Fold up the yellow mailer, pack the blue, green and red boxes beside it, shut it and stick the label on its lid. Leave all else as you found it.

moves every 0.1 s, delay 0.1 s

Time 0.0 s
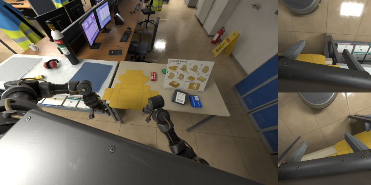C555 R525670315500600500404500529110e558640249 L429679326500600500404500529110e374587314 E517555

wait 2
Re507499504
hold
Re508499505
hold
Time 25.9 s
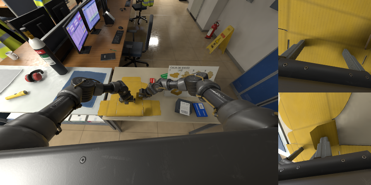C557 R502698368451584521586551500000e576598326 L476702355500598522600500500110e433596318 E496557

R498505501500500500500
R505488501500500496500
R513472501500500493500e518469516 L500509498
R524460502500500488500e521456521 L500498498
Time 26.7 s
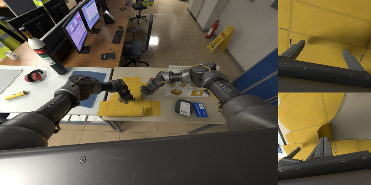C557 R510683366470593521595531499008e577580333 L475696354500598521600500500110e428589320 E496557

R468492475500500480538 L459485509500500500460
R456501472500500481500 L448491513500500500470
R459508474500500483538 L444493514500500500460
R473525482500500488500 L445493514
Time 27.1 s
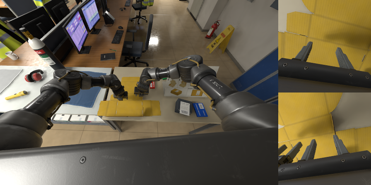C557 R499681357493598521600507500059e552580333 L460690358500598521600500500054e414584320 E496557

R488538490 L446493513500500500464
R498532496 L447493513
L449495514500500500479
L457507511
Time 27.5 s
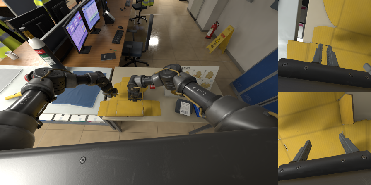C557 R494692353501598521600500500080e542587328 L439687364500598521600500500004e400580317 E496557

L468518507
L483517503
L494507502
hold
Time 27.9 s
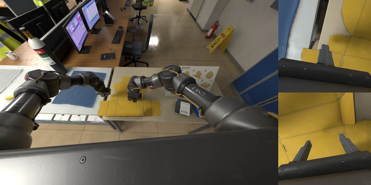C557 R494692353501598521600500500080e542587328 L428692366500598521600500500000e399582315 E496557

hold
hold
hold
hold
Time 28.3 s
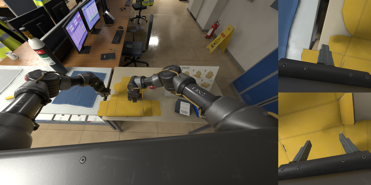C557 R494692353500598521600500500080e542587328 L428692366500598521600500500000e399583315 E496557

R500500499
hold
R500499499
hold
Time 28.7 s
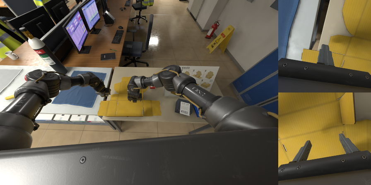C557 R494692353500598521600500500080e542587328 L428692366500598521600500500000e399583315 E496557

hold
hold
R500518499 L500510500
R499534499 L500519500
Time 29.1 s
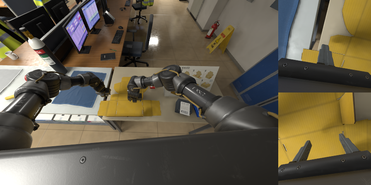C557 R494692353500598521600500500080e542587328 L428692366500598521600500500000e399583315 E496557

R499533499 L500525499
R499516501 L500522501
R500506500 L501517500
R501506499 L502511499
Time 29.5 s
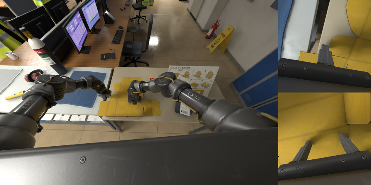C557 R493702353500598521600500500080e538594323 L428700366500598521600500500000e403589314 E496557

R501507499 L502506500
R501509500 L502504500
L505503501
L507502501
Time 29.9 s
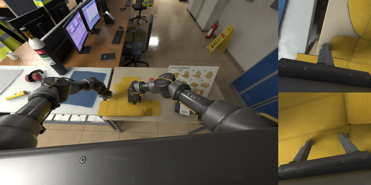C557 R493703354500598521600500500080e537595323 L428703367500598521600500500000e405591315 E496557

L507502502
L506500502
L507496502499500498500
L507491501499500497500
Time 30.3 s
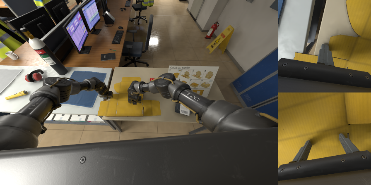C557 R493703354500598521600500500080e537595323 L430703367499598521600501500000e407592315 E496557

L508486501500500492500
L510484501500501487500e477487497
L512483501500501483500
L515484501500501481500
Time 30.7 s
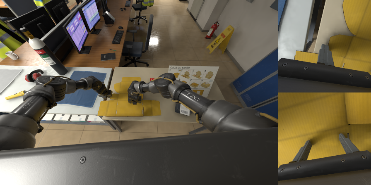C557 R493702354500598521600500500080e538595323 L431697367509597521600491500000e399587314 E496557

L518485502500500480500
L521486502499500479500
L528489502499501482500
L531494502500500487500
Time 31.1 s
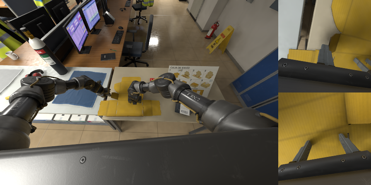C557 R493702354500598521600500500080e538595323 L437691367533592521594466500000e392587311 E496557

L538500502500500490500
L540507501500500492500
L540515501500500493500
L536523501500500493500
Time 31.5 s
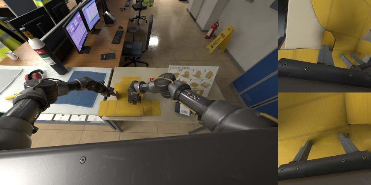C557 R493702354500598521600500500080e537595323 L449691367544587521589455500000e395590311 E496557

L526527502500500494500
L516526501500500495500
L508517501500500497500
L502505501
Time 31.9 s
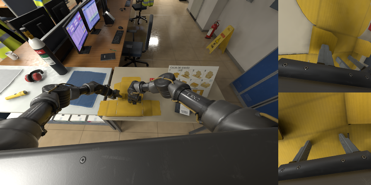C557 R493702354500598521600500500080e537595323 L460700367551583521585447500000e405600310 E496557

L495489501500500503500
L488473501499500507500
L477460502500500512500
L470459500500499515510
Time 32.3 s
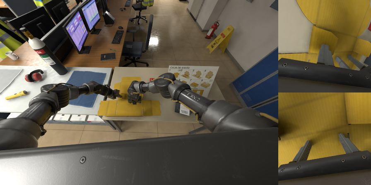C557 R493702353500598521600500500080e537595323 L458696367548585521587451500000e401596311 E496557

L468464495498496516506
L472472487497491513511e478468501
L481483471495481505500
L489494455493472498518
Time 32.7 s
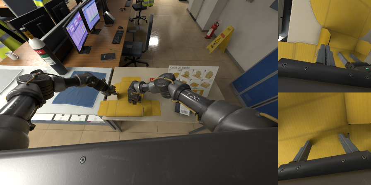C557 R493703354500598521600500500080e537595323 L447681363528593523595469508002e388580311 E496557

L494501445492466494500
L495502445493465493509
L496502446493465492500
L497502446493465492509e476512471
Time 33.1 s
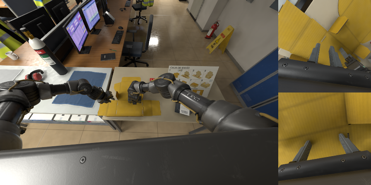C557 R493703354500598521600500500080e537595323 L445680345525593525582466546028e379584303 E496557

L497502445493465492500e480511472
L496502445493465493508
L496502445493465493500
L496502445493466493509
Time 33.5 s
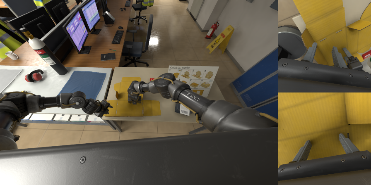C557 R493703353500598521600500500080e537595323 L443680323522593528548464580045e370589291 E496557

L496502445493466493500
L496502449494468493500e490512473
L498502467496478495500
hold
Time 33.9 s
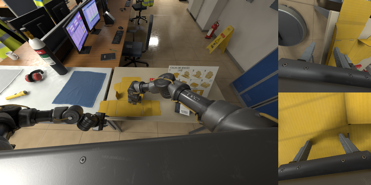C557 R493703354500598521600500500080e537595323 L441681299517594530499470595054e365595278 E496557

L500501500
hold
hold
L499521511
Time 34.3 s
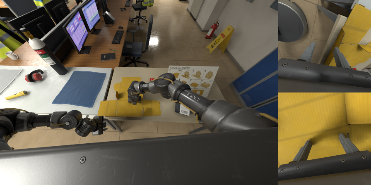C557 R493703353500598521600500500080e537595323 L441681297517594529495471596054e365595278 E496557

L498540520
L496549526
L496541527
L497526529
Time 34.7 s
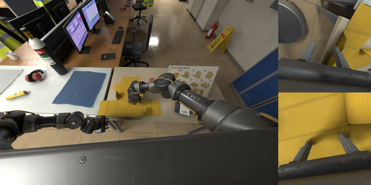C557 R493703353500598521600500500080e537595323 L440694304517594529495471596054e369602277 E496557

L499512530e510500516
L505503532
L511501531
L519500526
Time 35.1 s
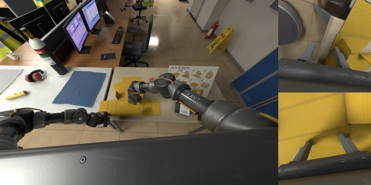C557 R493703354500598521600500500080e537595323 L441699314517594530495471596054e372602282 E496557

L525499520500500500493
L527494512501500500500
L526491504502500500477
L523492498
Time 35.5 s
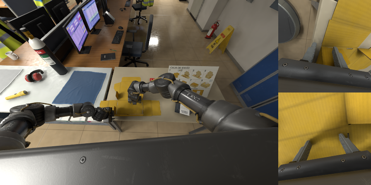C557 R493703353500598521600500500080e537595323 L449698321517594530495471595047e379604288 E496557

L521496495501500500478
L516497494
L513497495
L508498496
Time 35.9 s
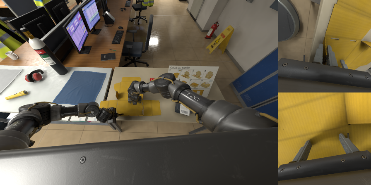C557 R493703354500598521600500500080e538595323 L457696320516594531495469595011e384607290 E496557

L504500498500500499497
R501509499
L500500501499500500526
L497496504
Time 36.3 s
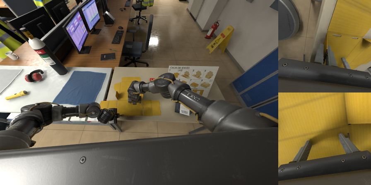C557 R493703354500598521600500500080e538595323 L458695318516593532494469595008e385607290 E496557

L493490507500501500540
L488481506500500500540e487484504
L485474500500500500526e484481503
L484467496499501500500e482477504
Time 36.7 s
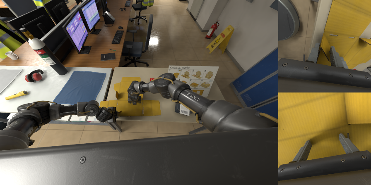C557 R493703354500598521600500500080e537595323 L455690320516593532495469595045e381602291 E496557

R501507499 L483464494499503501500
R501496499 L486472502498513503500
R501482499499500500497 L489484511496523506496
R501467500 L490492517495530507500
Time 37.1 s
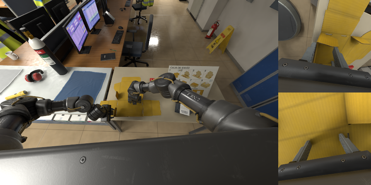C557 R493701353500598521600500500080e539593324 L450678319518594529506470595050e376593294 E496557

R501459501500500500480 L491494518495531508500
R504456502e512469517 L491494518495531508500
R508456505498500500489e514467517 L491493518495531508497
R520469515491500500500 L490494518495531508500
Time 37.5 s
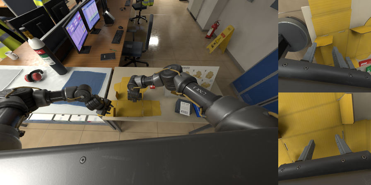C557 R494685353500598521600500500053e545581331 L446675326517598515547479586043e379585301 E496557

R532485524484500500492 L489494519495530508500
R542496532480500500500 L490494520495530507500e517480522
R543499532481500500500 L491494519496529507500
R528499522488500500500 L493496512497520505500
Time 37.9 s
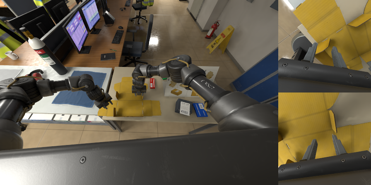C557 R507679362500600500600500500044e549577333 L442673333510599502580490560043e385578309 E496557

R510499508495500500500 L497498504499508502497
hold
hold
hold
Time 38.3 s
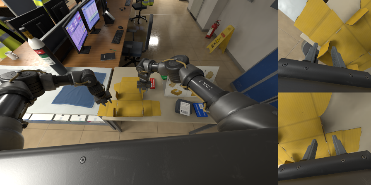C557 R512679366500600493600500500044e547578333 L441672335507600500587494549040e386577310 E496557

hold
hold
hold
hold
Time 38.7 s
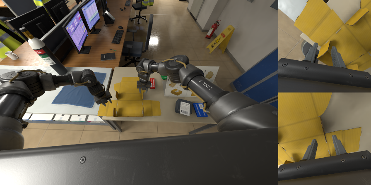C557 R511679366500600493600500500044e547578333 L440672335507600500587494550040e386577310 E496557

hold
hold
R502519498500500500493
R502535497500500500486 L500500500
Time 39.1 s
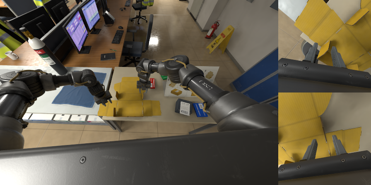C557 R512679366500600493600500500044e547578333 L441672335507600500586494550040e387577311 E496557

R499539496
R495528499
R496515499
R498506499
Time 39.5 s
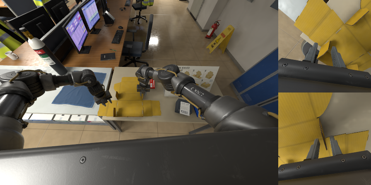C557 R511692365500600492600500500030e538588326 L440672335507600500586494550040e386577310 E496557

hold
R501500500500500500470
hold
R500500500
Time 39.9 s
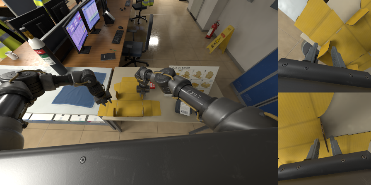C557 R511693365500600493600500500030e537589325 L440672335507600500586494550040e386577310 E496557

hold
hold
hold
R501501499501500500500 L501500501500501500500
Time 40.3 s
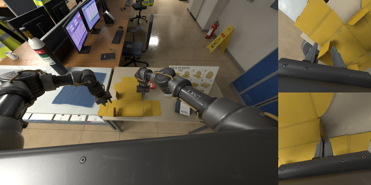C557 R511693365500600493600500500002e537589325 L441672335507600500586494550040e387577310 E496557

R501501496506500500500 L503500507498504500500
R501499495512500500500 L506500513497508500500
R500498494517500500500 L508500519496511501500
R500498494519500501500 L510500521496513501500
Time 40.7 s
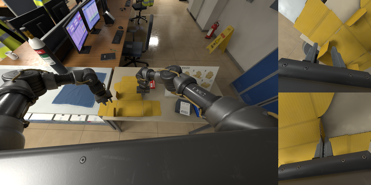C557 R511693364501600503600499500002e551587330 L442672338507600497590495544040e392576314 E496557

R500498493519500501500 L509500522496513501500
R500499492519500501500 L507500520495513500500
R500499492520500500500 L507501520495513500500
R500500492520500500500 L507501521496513500500
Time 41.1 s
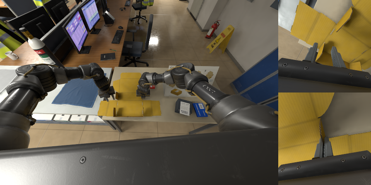C557 R511692361500597525600500500002e558587331 L445672345505599490595498530040e399575318 E496557

R500500492520500500500 L509500521496513501500
R501501492520500500500 L508500521496512501500
R500501492521500500500 L508500521496513501500
R500502493520500500500 L507501521496513500500
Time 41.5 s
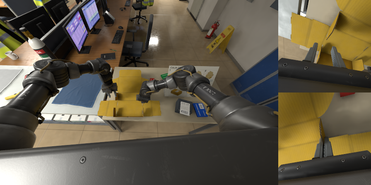C557 R511691358500587549600500499002e561590330 L448673353503599483599499512040e413574323 E496557

R500501494515500500500 L506500515497509500500
L503499508
R500500499503500500500 L500499502500501501500
hold
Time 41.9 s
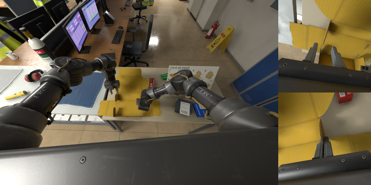C557 R511692356500576565600500499002e559595327 L450673359500598479600500500040e427574326 E496557

hold
L500523496501501500497
L501543492501501500491
L502551489
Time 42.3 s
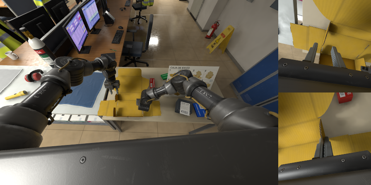C557 R511692356500576565600500499002e559595327 L450677359500598480600500499040e430579325 E496557

L502540493501500500500
L501523496
hold
L500501501
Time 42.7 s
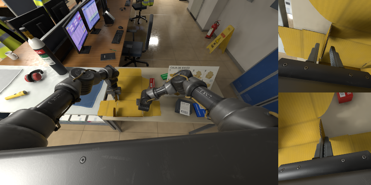C557 R511692356500576565600500499002e559595327 L451691356500598480600500499031e435587322 E496557

L500500500500500500470
hold
L500500500
hold
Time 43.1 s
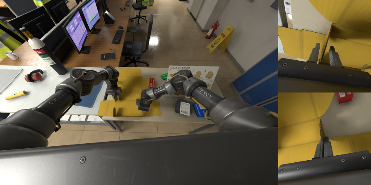C557 R511692356500576565600500499002e559595327 L451691356500598480600500499021e435587322 E496557

hold
hold
R500500500501500500526
hold
hold
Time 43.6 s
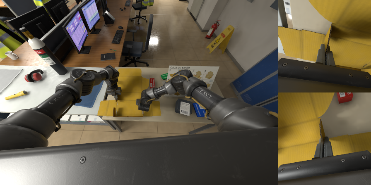C557 R511692356500576565600500499002e559595327 L451691356500598480600500499002e436587322 E496557

R500500500
hold
hold
R500500496 L500502499502501500500
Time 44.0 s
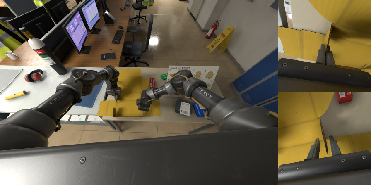C557 R511692356500576565600500499028e559595327 L451691356500598480600500499002e436587322 E496557

R500497477496500500500 L499504496508501500500
R500495455492500500500 L499504494515500500500e440502494
R499493443490501500500 L499505493519500500500
R499493442491501499500 L499505493519500499500
